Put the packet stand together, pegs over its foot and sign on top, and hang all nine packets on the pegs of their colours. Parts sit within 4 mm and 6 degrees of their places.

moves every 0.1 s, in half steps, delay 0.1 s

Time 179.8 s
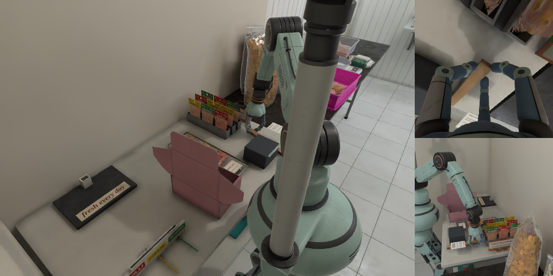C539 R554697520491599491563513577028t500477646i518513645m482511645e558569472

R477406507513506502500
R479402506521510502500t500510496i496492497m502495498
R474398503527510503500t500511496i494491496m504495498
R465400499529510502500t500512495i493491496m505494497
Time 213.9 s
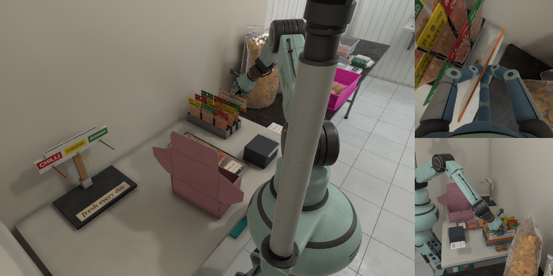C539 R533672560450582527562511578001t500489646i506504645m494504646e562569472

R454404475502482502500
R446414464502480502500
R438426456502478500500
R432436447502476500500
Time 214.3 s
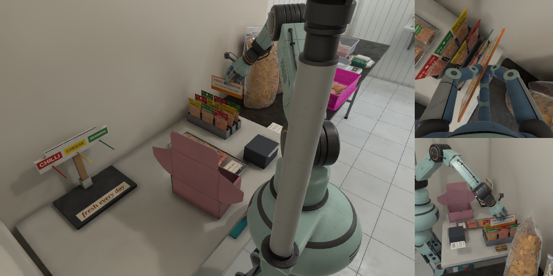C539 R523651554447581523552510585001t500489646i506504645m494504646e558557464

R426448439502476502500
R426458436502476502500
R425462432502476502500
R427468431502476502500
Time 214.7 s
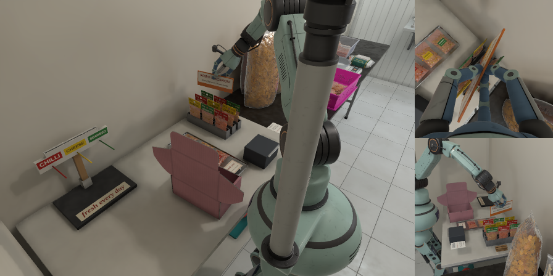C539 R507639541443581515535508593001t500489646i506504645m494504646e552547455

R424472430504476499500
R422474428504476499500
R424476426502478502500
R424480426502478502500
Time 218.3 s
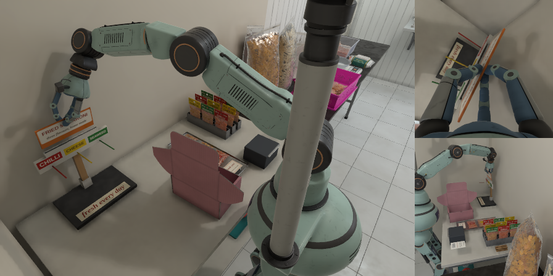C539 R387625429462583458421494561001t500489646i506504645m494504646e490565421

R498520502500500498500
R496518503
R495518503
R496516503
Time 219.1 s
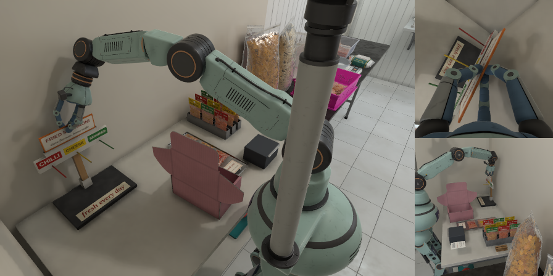C539 R386632430463583458421496561001t500489646i506504645m495504646e488569422

Rt500506497i494496496m506496496
Rt500499500i499500500m501500500
Rt500498500i502501500m498501500
Rt500496500i503502500m496502500
Rt500492500i507504500m491505500
Rt500492500i508504500
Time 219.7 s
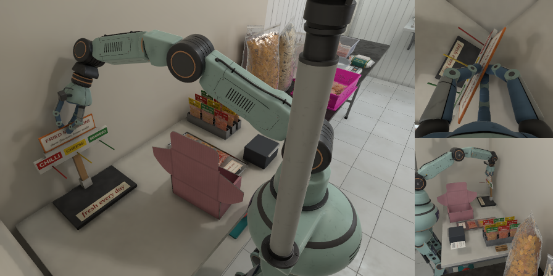C539 R386633430463583458421496561006t500486647i508505646m493506646e488569422

Rt500497500i507503501m493503501
hold
Rm498500500
R500498500
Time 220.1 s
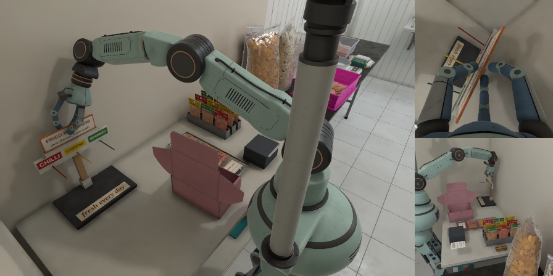C539 R386633430463583458421496561021t500481646i516509646m485509647e488569422

R502486502
R505468505
R515448513500504500500
R533434524500508500500
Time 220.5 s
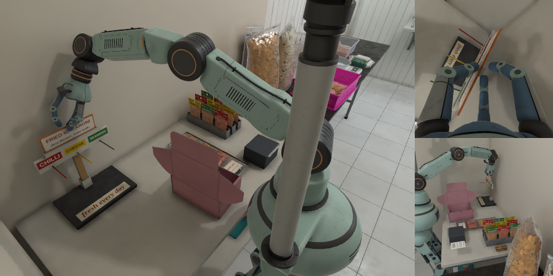C539 R387628431463583458421496561022t500481646i516509647m484509646e489568422

R556442535500518500500
R579470545500530500500
R594496550500536500500
R600510551500536500500
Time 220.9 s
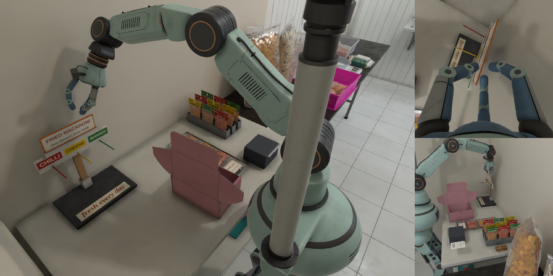C539 R400618439456582465433496574022t500481646i516509647m484509646e501552422

R596518550500534500500
R594524550500532498500
R594528550500532498500
R594532550500532498500
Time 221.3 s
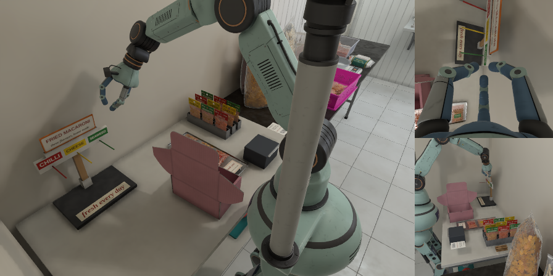C539 R422623451448582477454496589022t500481646i516509647m484509646e518537420

R592532549500530498500
R592534549500530500500
R591534547500528500500
R594536548500528498500
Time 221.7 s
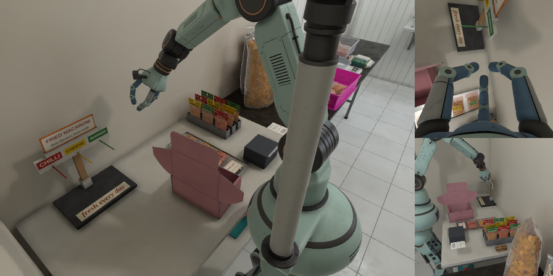C539 R442630462443582489476496597022t500481646i516509647m484509646e530531419

R592538549500530498500
R589536547500528498500
R589536545502528498500
R591536547502528500500
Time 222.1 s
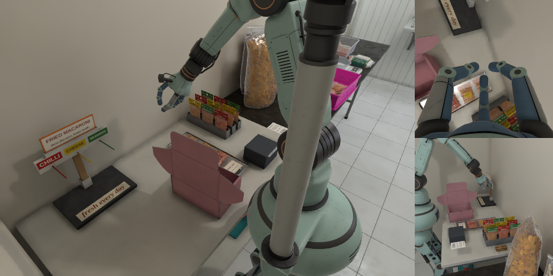C539 R462638473443582501497496600022t500481646i516509647m484509646e537528420

R594536548500528500500
R592536549500528498500
R592536549500528498500
R591534547500528500500
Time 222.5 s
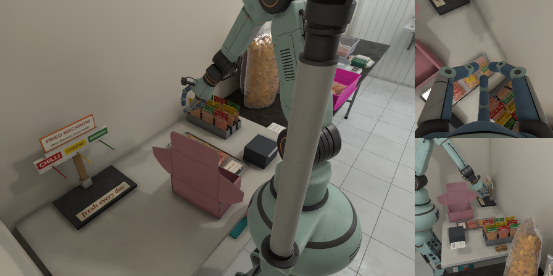C539 R483645483444582514519496598022t500481646i516509647m484509646e542528423

R591534547500528500500
R591534547500528498500
R592534549500528498500
R591534547500528500500
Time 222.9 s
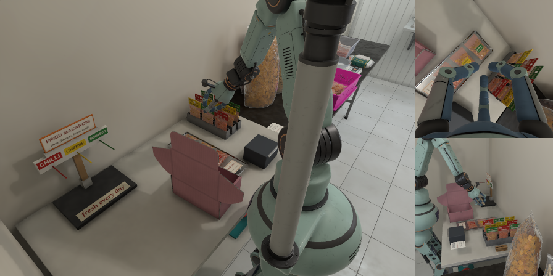C539 R503653494448582525539497592022t500481646i516509647m484509646e547530430

R592532549502530500500
R589532547502528498500
R576528542500524498500
R558520533500518500500
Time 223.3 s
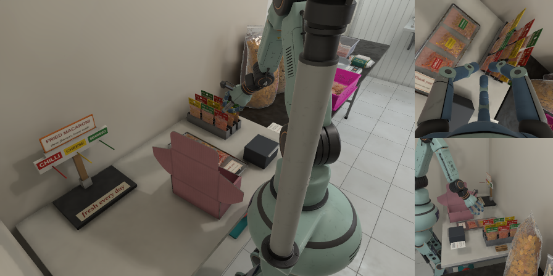C539 R523660505454582535557497582022t500481646i516509647m484509646e553533438

R537514519500512500500
R516506507
R502500502
hold
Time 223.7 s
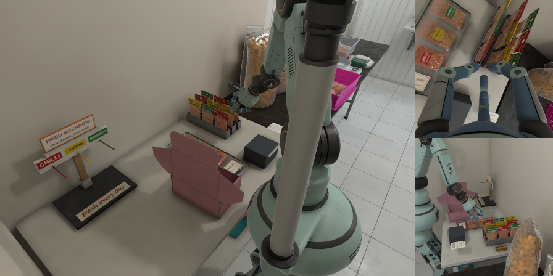C539 R530662508457582538563497578022t500481646i516509647m484509646e556535442

hold
R488514513
R475530526
R470542533
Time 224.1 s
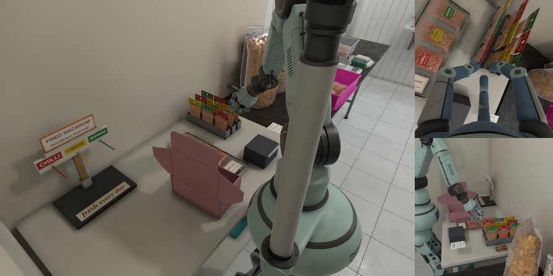C539 R528664510457582538563497577022t500481646i516509647m484509646e556536443

R473546530
R480542520500500502500
R488534511
R495518505
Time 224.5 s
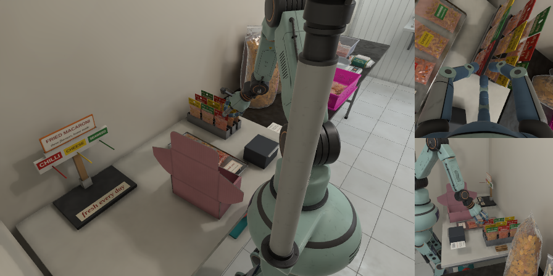C539 R523674516456582538563498578022t500481646i516509647m484509646e552544452

R498506500
hold
hold
Rt500505500i496498500m504498500
hold
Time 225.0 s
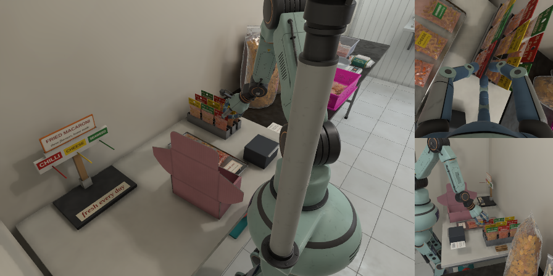C539 R522675516456582538563498578022t500481646i516509647m484509646e552546454

Rt500505500i496498500m504498500
Rt500505500i495497500m504497500
Rt500505500m504497500
Rt500505500i495497500m504497500
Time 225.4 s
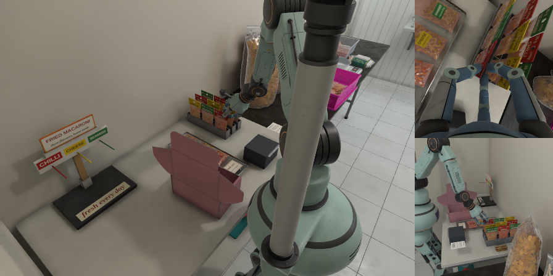C539 R522675516456581538563498578011t500487647i512507647m488507647e552546454

Rt500505500i495497500m505497500
Rt500499500i495497500m501500500
Rt500502499i498498499m502499499
Rt500506497i495496496m505496496
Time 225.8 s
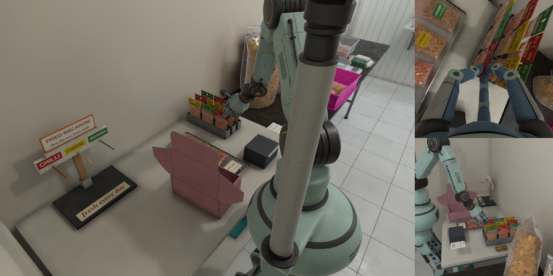C539 R522675516456581538563498578004t500490648i508505648m491506648e552546454

Rt500510495i492495494m509494494
Rt500511495i490493493m511493494
R500496500m510493494
R500476500m509493495
